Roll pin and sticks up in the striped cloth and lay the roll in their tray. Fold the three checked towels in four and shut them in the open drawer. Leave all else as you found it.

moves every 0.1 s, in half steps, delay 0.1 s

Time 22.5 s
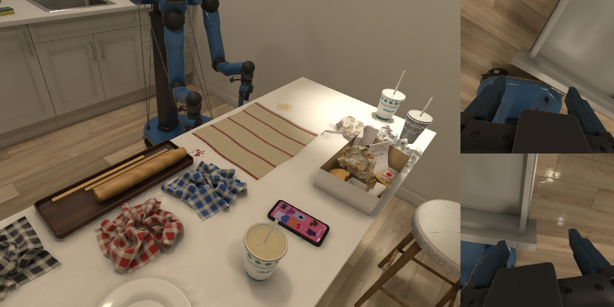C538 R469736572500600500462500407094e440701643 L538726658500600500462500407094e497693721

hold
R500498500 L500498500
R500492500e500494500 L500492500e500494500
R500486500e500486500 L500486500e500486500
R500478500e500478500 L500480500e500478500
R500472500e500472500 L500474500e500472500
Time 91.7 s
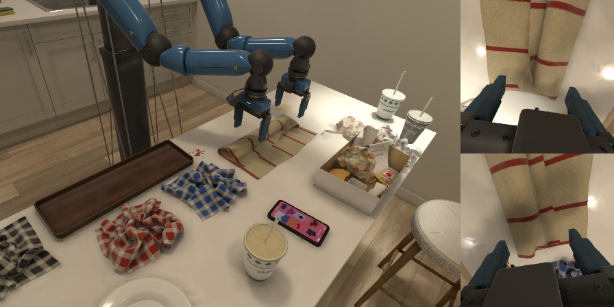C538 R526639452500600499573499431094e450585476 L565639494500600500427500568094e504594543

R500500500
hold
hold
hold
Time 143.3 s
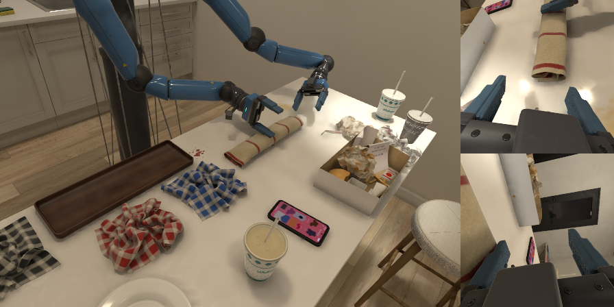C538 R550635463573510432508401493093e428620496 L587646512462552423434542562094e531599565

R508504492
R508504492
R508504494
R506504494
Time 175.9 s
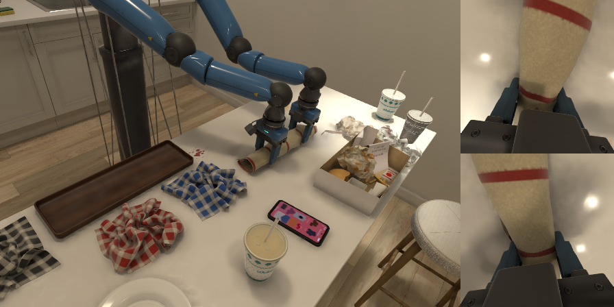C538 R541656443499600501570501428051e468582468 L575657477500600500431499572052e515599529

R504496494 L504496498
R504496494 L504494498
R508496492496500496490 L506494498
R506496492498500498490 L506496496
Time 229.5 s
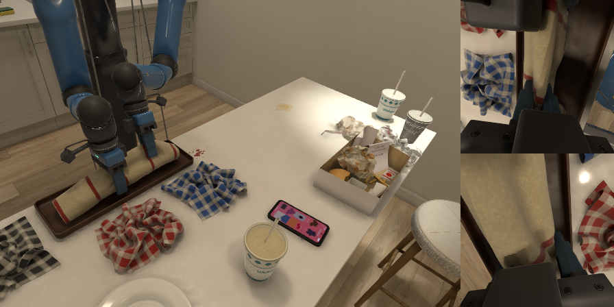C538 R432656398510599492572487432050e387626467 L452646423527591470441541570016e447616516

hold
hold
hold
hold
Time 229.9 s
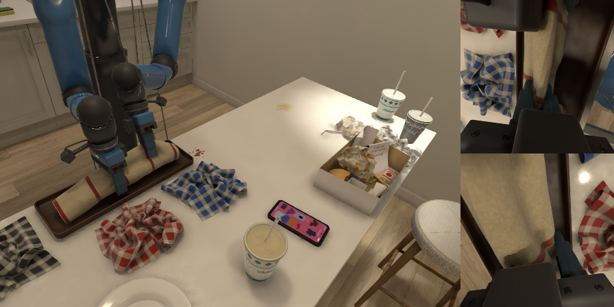C538 R432656398510599492572487432050e387626467 L452646423527591470441540570016e447616516

hold
L498500500500500500514
L500500500500500500504
hold
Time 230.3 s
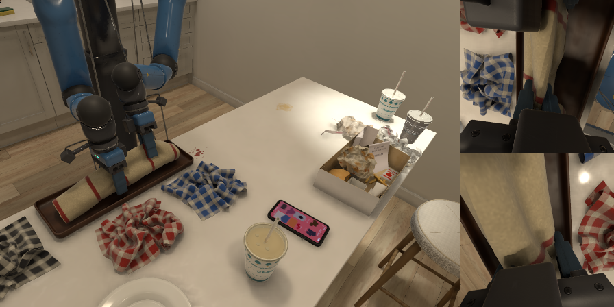C538 R432656398510599492572487432050e387626467 L452646423528591470441541570016e447616516

hold
hold
hold
hold
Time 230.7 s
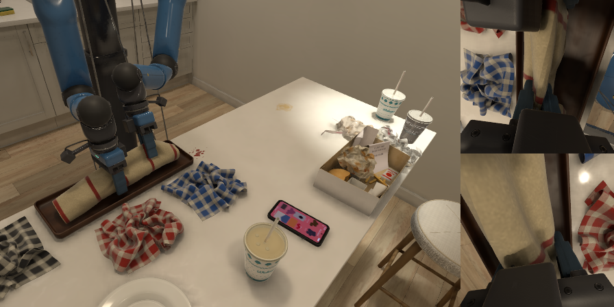C538 R432656398510599492572487432050e387626467 L452646423527591470441540570016e447616516

hold
R498500502500500500490 L498498500500500500510
hold
L500498500
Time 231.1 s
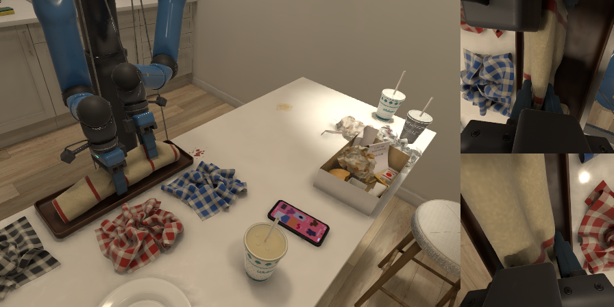C538 R432656398510599492572487432049e387626467 L452646423527592470441540570020e447616516

R500498500
hold
hold
R500506500500500500510 L500500500500500500510
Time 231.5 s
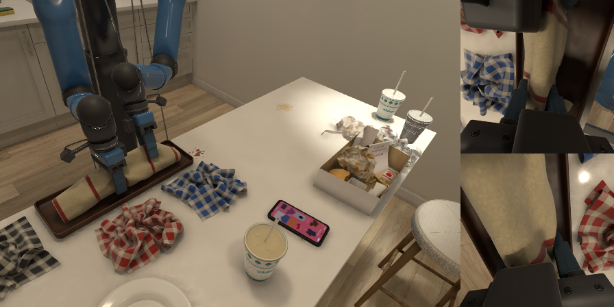C538 R432655398510599491572487432045e387626466 L452646423527591470441540570030e447616516

hold
R500504500
hold
hold
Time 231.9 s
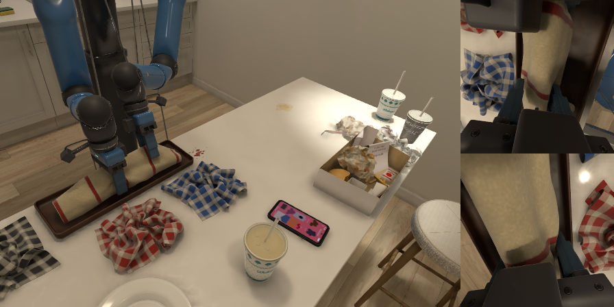C538 R432656398510599492572487432057e387626467 L452646423527591470441540570040e447616516

R500500500500500500497
hold
R500498500500500500496
R500498500500500500490
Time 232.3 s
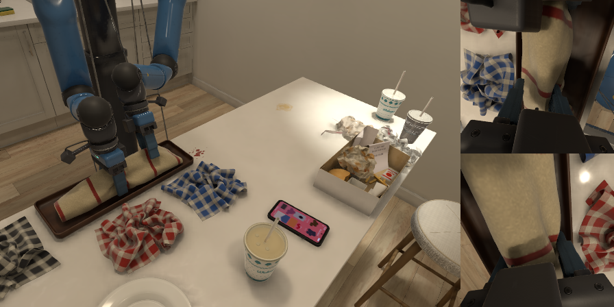C538 R432656398510599492572487432055e387626467 L452646423527591470441540570040e447616516

R500498500500500498515
R500498500500500498508 L500500500500500500510
hold
hold
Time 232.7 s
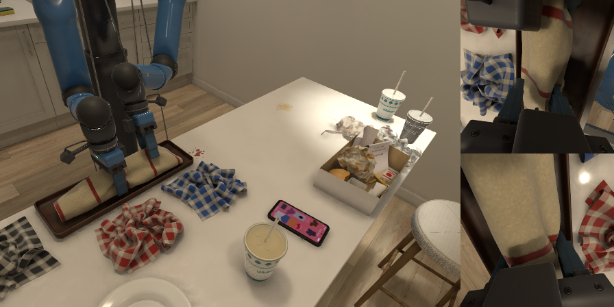C538 R432656398510599492572487432065e387626467 L452646423527591470441540570040e447616516

hold
R500500502500500500497
R500500502500500500490
hold
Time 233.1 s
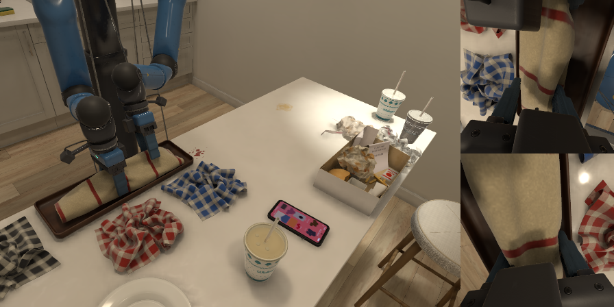C538 R432656398510599492572487432055e387626467 L452646423527591470441540570050e447616516

R498500500500500502507
hold
hold
hold
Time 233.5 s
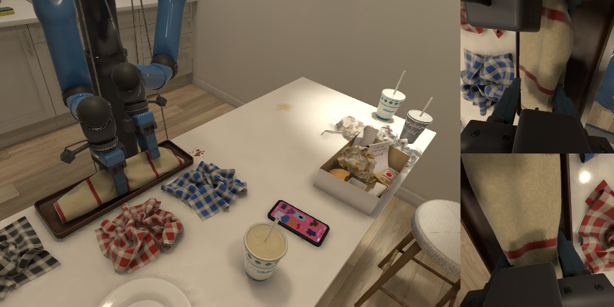C538 R432656398510599492572487432056e387626467 L452646423527591470441540570050e447616516

R500500500
R500500500500500500507 L500500502500500500510
hold
hold
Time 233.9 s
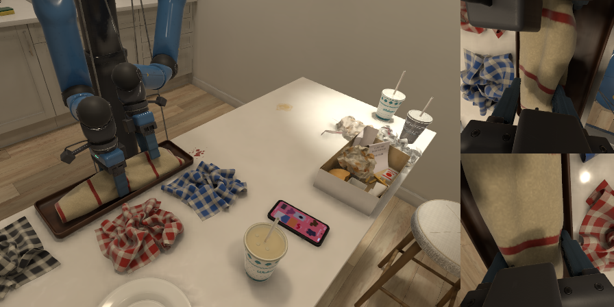C538 R432656398510599492572488432069e387626467 L452646423527591470441540570050e447616516

hold
hold
hold
R500498500498500498507 L500498500500500500505
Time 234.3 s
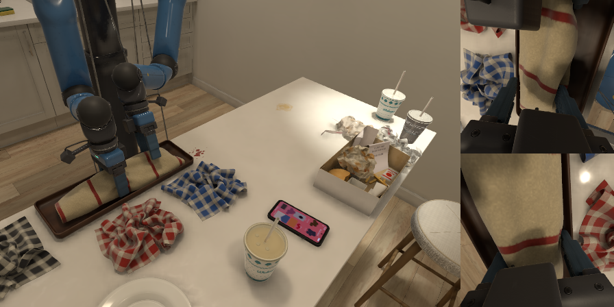C538 R432656398510599492572488432069e387626467 L452646423527591470441540570060e447616516

hold
R500500500500500500500
L500500500
hold
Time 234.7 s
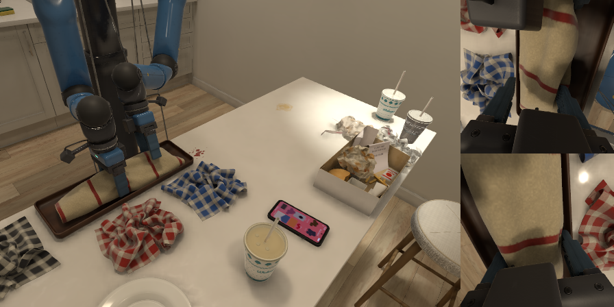C538 R432656398510599491572487432076e387626467 L452646423527591470441540570065e447616516

hold
R500498502500500500504
hold
R500500500
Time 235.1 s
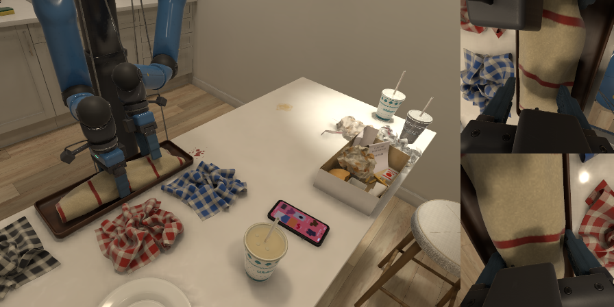C538 R432656398510599491572487432080e387626467 L452646423527591470441540570065e447616516

hold
hold
R500486500498500498500 L500488502500496500515
R502470500494500494500 L502474504500492500529
R502458498492500492500 L509464510498486500500
